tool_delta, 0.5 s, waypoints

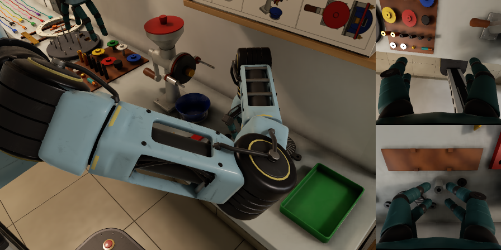R 110 569 544, 0 100 0, -70 0 72, 27, tips 19 -22 131, 19 22 130, -19 21 130, -19 -21 131. L -334 373 832, 0 100 0, 76 0 -65, 112, tips 19 66 131, 19 -66 131, -19 -66 131, -19 66 131. Base. Camera 595, -6 69 72, 100 8 0

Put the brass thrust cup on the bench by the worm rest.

R499501500499500501499t500500500i500499500m500500500r500500500 L500500500 B500500500
